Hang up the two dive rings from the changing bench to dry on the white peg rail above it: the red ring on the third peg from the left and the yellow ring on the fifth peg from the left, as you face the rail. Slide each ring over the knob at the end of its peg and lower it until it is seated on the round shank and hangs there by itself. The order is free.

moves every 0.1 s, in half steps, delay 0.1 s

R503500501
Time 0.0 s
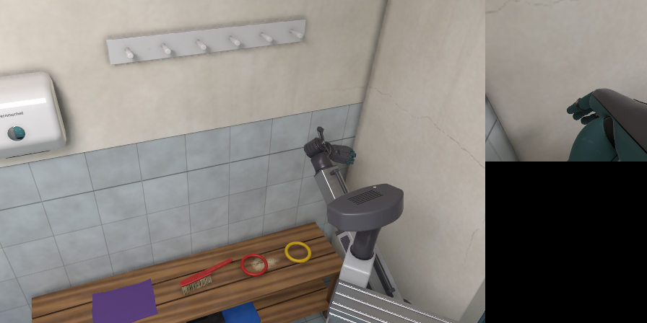C538 R615778628518567572598493482093t515490622i521603619m504605623r487605619l472601598e588761574

Rm500499500
Ri498500500m500485501r500493502l500498501
Ri496500500m500461494r500464501l501481507
Ri495500500m501442477r501442485l504457503
Rm502448466r503438464l509439482
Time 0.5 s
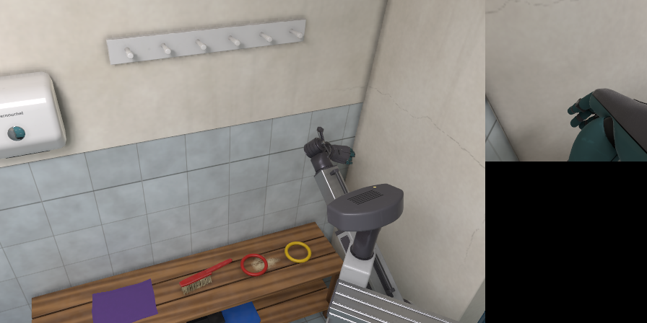C538 R615778628518567572598493482086t515490622i519603619m504579622r487585623l472591603e588761574

Rm502469470r504460461l509450468
Ri499500500m501488483r503483471l507473470
Rm501496493r501495487l503492483
Rr500498494
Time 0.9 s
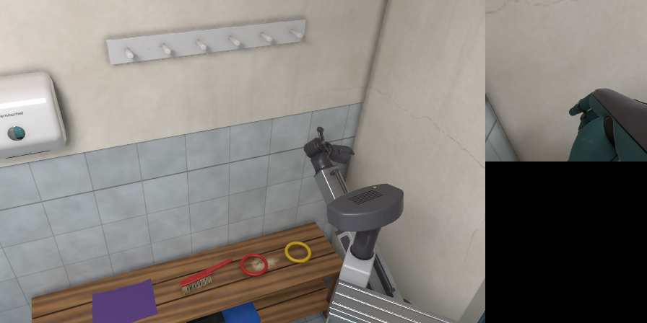C538 R615778628518567572598493482065t515490622i516603619m506537589r491532582l481533575e588761574

R494510501499498498500t500504500i500497501r500499497l501499497
R480528502495494496500t500508500i500494502
R469544502495486491500t500510500i499491503l501500499
R463552500496478484500t500511500i499490503
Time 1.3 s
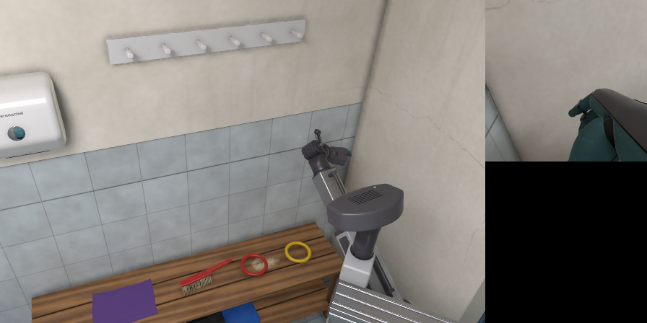C538 R612782628518568571598490485057t515495622i516599620m506536587r491531578l481532571e586764574

R462552498498474480500t500511500i499489502
R465548499499472478500t500511500i500489502
R469544497498470476500t500510500i500489501
R471544498498470476500t500508500i500490501
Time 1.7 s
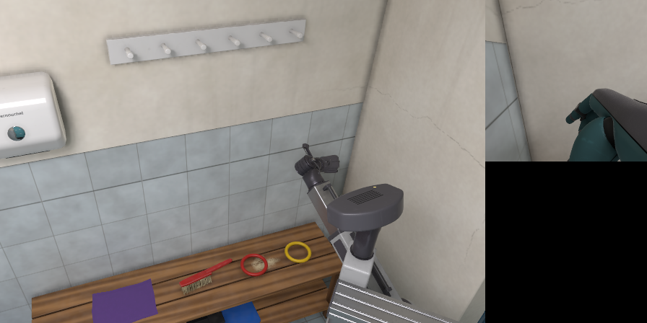C538 R603792628514567573597475504038t515508622i515586623m506536587r491531578l481532571e582777568

R469544497498472476500t500506500i500494500
R469544497498472476500t500504500i500496500
R471544498498472476500t500505500i500499500
R471542498498474476500t500500499
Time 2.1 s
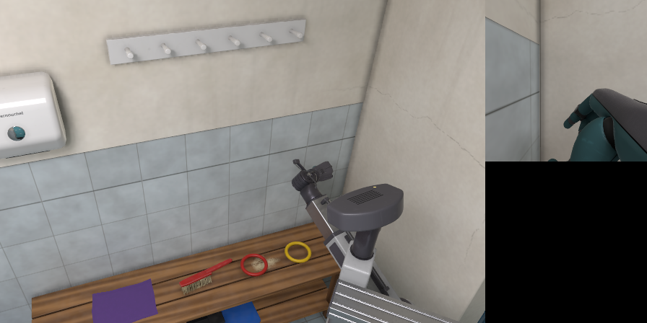C538 R596802627511566574587458524026t515516622i515578623m506536587r491531578l481532571e580790561

R470544496497474474500t501505499i501489499m500500498r500500498l501500499
R470544496499474473500t500497500i500501500m500501500r500500499l501500500
R472542495499474473500t500501501i499500500
R470542496497474474500t500502500i500498500m500500501
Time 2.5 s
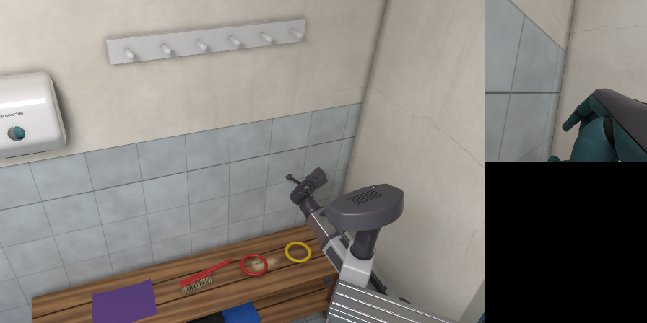C538 R589811626510565575571442540022t515518622i515574623m507536586r491531578l482532570e580802555

R470544496497474474500t500502500i499500500
R472544495499474473500i500501500
R471544493499474473500i500503500
R471542493498476471500
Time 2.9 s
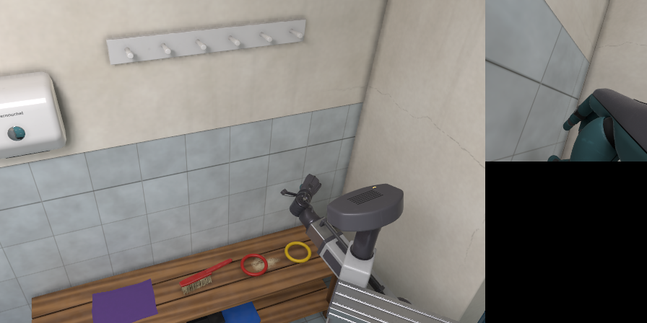C538 R582821625509564576549430553021t515519622i515575623m507536587r491531578l482532570e581813551

R474542494498476471500
R474542494499476473500
R473544492499474473500
R471544493499474473500
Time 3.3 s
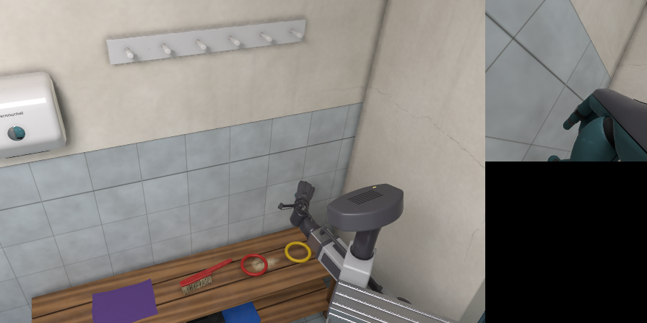C538 R575830623509563577523423560022t515519622i515576623m507536587r491531578l482532570e582822547

R473544492499476473500
R473544492499476473500
R473544492499474473500
R473542492500474472500
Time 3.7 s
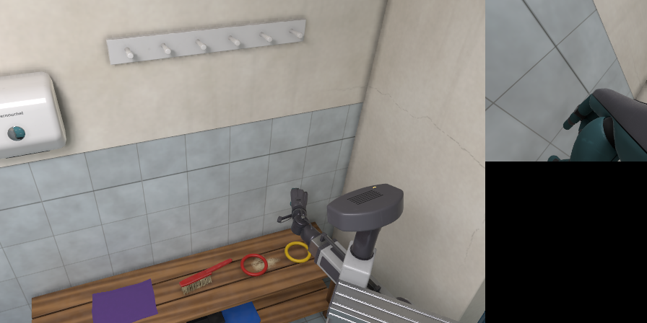C538 R569840622508562578495422562022t515519622i515576623m507536587r491531578l482532570e584830544

R472544491500476472500
R473544490500476472500
R473546490500474472500
R474546491500474472500
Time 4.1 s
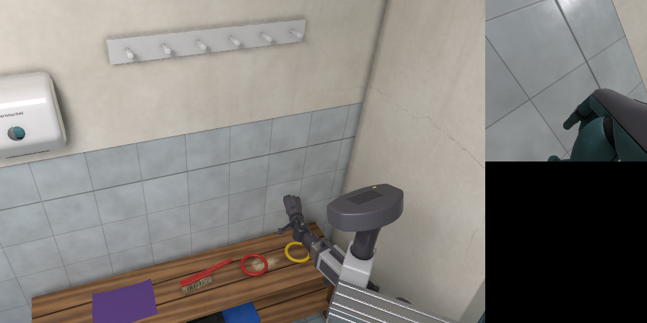C538 R562849619507560580467426558022t515519622i515576623m507536587r491531578l482532570e585838543

R474548491501474474500
R476548490500474475500
R476548490501474474500
R476548490501474474500
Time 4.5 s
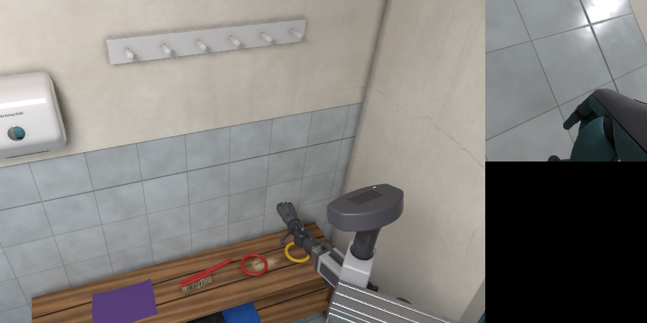C538 R556860617504558581443435549022t515519622i515576623m507536587r491531578l482532570e587844543

R478550490501472474500
R481552490502472476500
R481552490502472476500
R481554490502472476500
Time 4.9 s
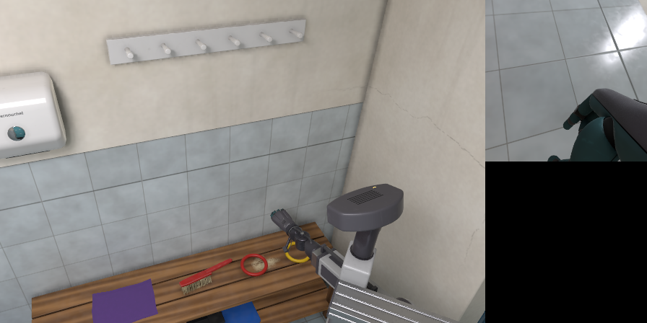C538 R551870615499556583422447534022t515519622i515576623m507536587r491531578l482532570e589850544

R482556489502472476500
R485556490503472477500
R487556489503472477500
R488556491503472477500
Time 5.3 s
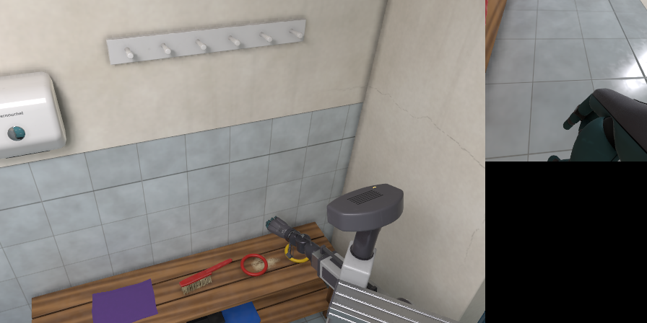C538 R547882613491554584409462515022t515519622i515576623m507536587r491531578l482532570e590857547

R488558491502470478500
R491556492503470480500
R492556491503470480500
R493556492501470481500
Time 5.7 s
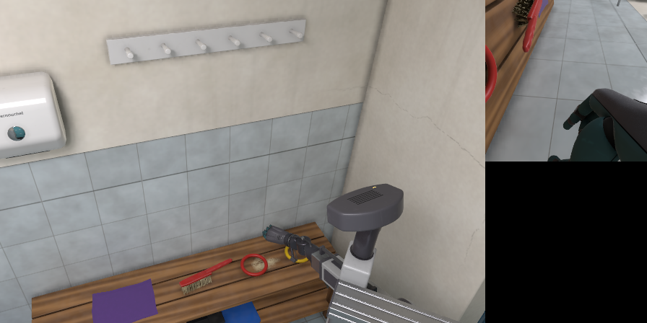C538 R543894610482554582403477494022t515519622i515576623m507536587r491531578l482532570e592863551

R495558491501470481500
R498556492502470483500
R501554493503470485500
R502556495501470486500
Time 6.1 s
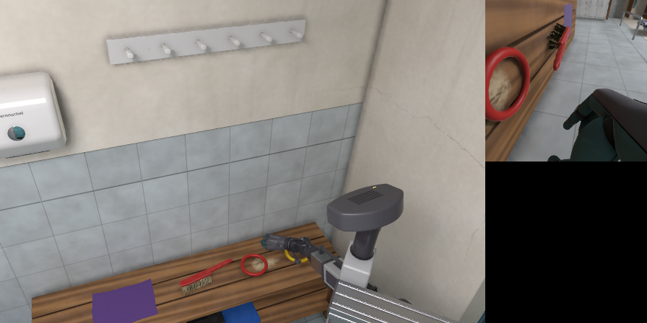C538 R542907608471555578405490472022t515519622i515576623m507536587r491531578l482532570e593870556

R503558494499472487500
R506562494498476488500
R507558496497482490500
R505548497494490494500
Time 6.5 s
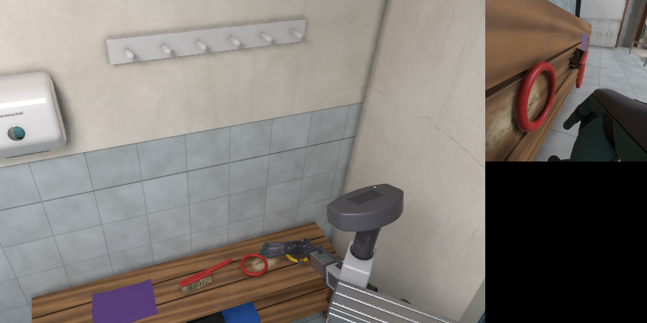C538 R542920606462558572411499454022t515519622i515576623m507536587r491531578l482532570e595878563

R504532495
hold
hold
hold
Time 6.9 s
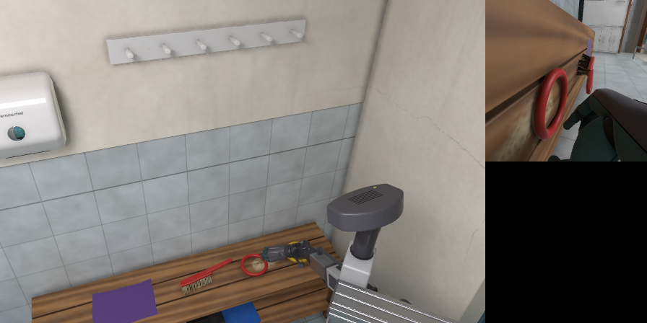C538 R543926606461561569413500451022t515519622i515576623m507536587r491531578l482532570e595883565

hold
hold
R501498502
hold
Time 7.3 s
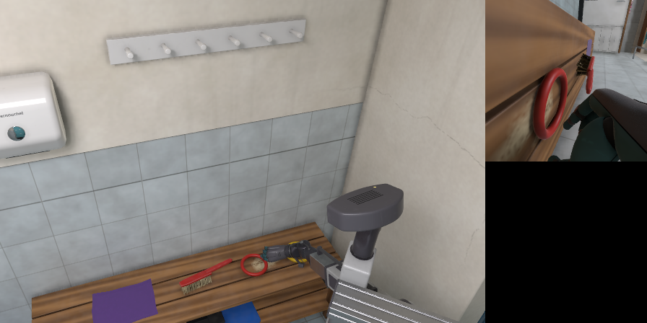C538 R543926606461561569413500451022t515519622i515576623m507536587r491531578l482532570e595882565

hold
R503498501t500501500i500498500
R500502500t500502500
R499506498
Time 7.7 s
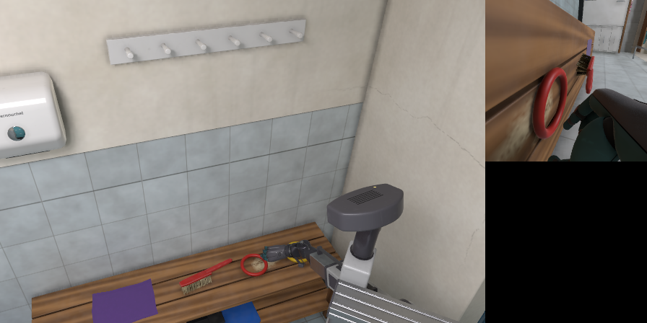C538 R543925606461561569413500451021t515519622i515575623m507536587r491531578l482532570e595882565

R497508499
R497510499
R496510498
R496510498
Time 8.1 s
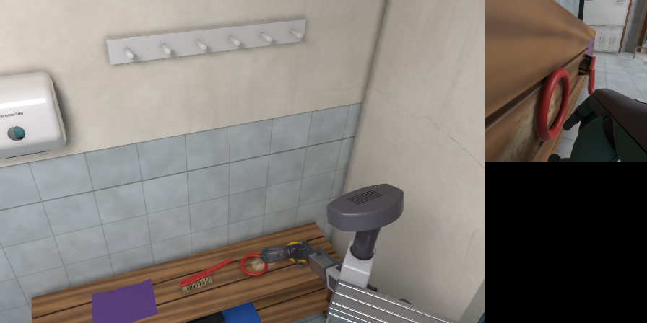C538 R542927605461561569413500451019t516521622i515574623m507536587r491531578l482532570e594884565

R497510499
R497510499
R498508497
R498508497
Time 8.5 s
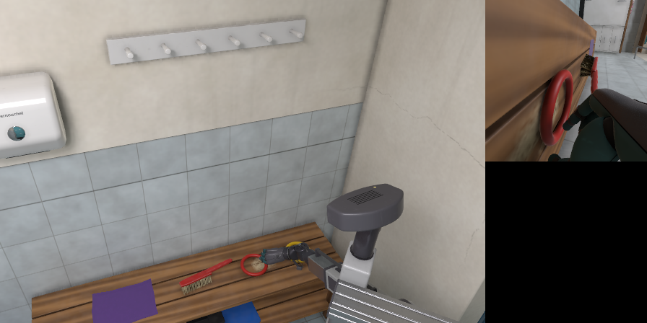C538 R541930605461561569413500451019t516521622i515574623m507536587r491531578l482532570e593886565

R497510499
R497510499
R497510499
R497510499t500501500i500498500
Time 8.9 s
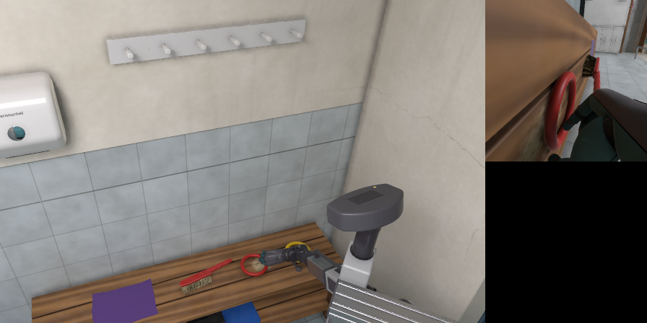C538 R540932604461561569413500451019t516521622i515574623m507536587r491531578l482532570e593888564

R497510499t500503500i500495500m500500499
R500510500t500508498i501490499m500499497r500499497l501500498
R502510499t499500500i500499500m499500500r500500501l501500500
R503510501t499499500i499503500m500500501r500500501
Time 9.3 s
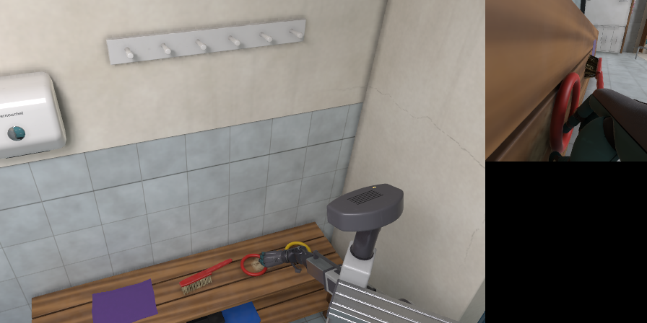C538 R540934604461561569413500451011t516525621i516567623m507536585r491531577l482532569e592890564

R501510502i499505500
R501510502
R500510500l500501501
R502512499
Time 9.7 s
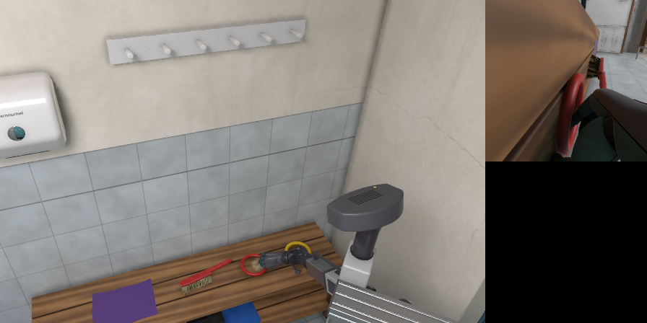C538 R540936604461561570413500452015t513523622i515571623m507536587r491531579l482532570e592892564

R501498502t503500500
Rt504500501r500500499
hold
Rt503500501
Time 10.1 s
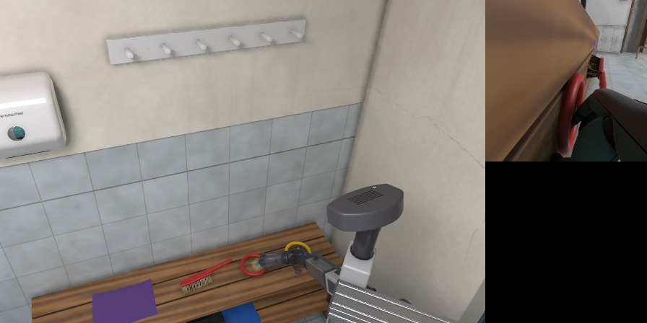C538 R540936604461561570413500452015t514523622i515572623m507536587r491531579l482532571e592892564

hold
Rt504499500
R500500500t502504500i500499500
Rt501505500i500498500
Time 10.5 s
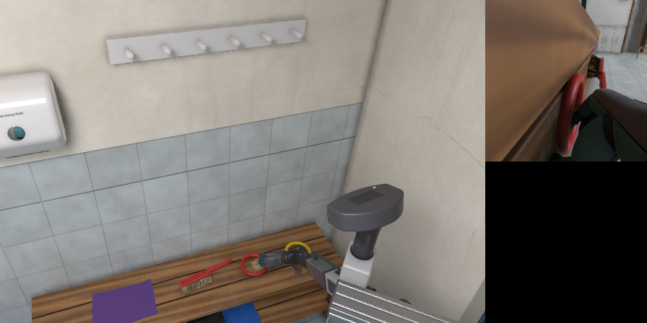C538 R540936604461561570413500452015t514523622i515572623m507536587r491531578l482532571e592892564

Ri500498500
Rt501506500i500497500
Rt502505500
Rt502505500i500497500
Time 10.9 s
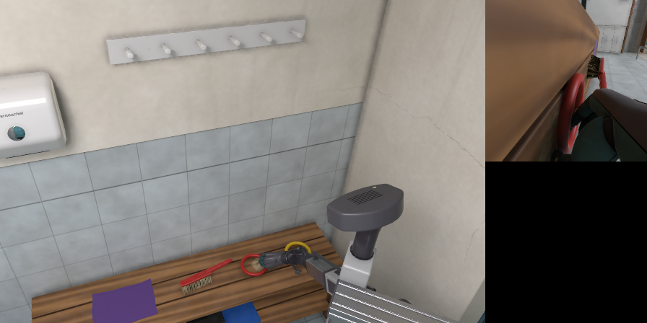C538 R540936604461561570413500451009t513528622i515569623m507536587r491531578l482532571e592892564

Rt502506500i500497500
Rt502506500i501497500
Rt502506500i501496500
Rt502506499i501495499
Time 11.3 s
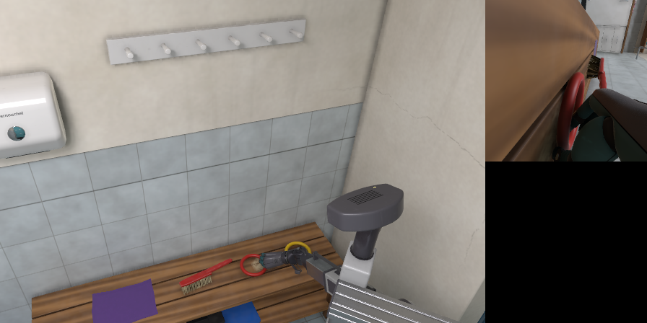C538 R540936604461561570413500451004t513532623i515566623m507536587r491531578l482532571e592892564

Rt502503499i500498500
Rt503511496i501491498m500499498r500499498l501500499
Rt504519492i503482495m500498496r500499496l501499496
Rt504523489i503476493m500498496l502499496
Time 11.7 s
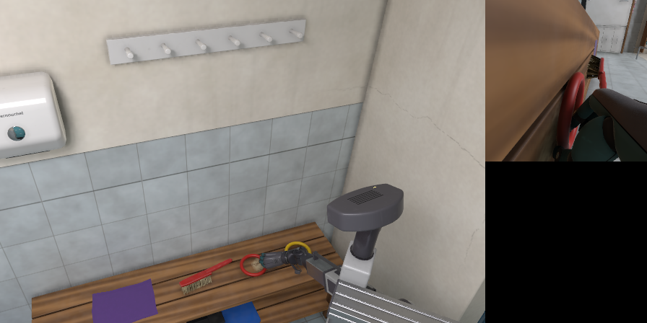C538 R540936604461561570413500451001t513534622i516564622m507536586r491531578l482532570e592892564

R503496501t504520491i503480494m500498496r500499496l502499496
R503488501t503517493i503482495m500498496r500499496l502500496
R500476500t502510497i502489498m500498496r500499496l501499496
R500462500t502509497i502490498m500499496r500499496l501499496
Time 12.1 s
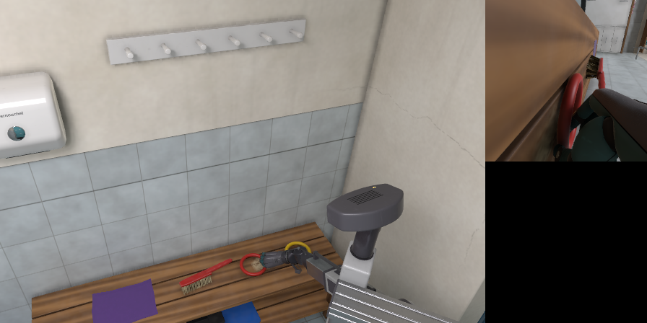C538 R540935604461561569413500451000t514535622i516564622m507533581r492530573l483531564e592891564

R503452501t502510497i501489498m500499496r500499496l501499496
R503446501t503513496i501486497m500499496r500499496l501500496
R500456500t504516494i502485496m500499496r500499496
R500478500t504519493i502483496m500499496r500499496
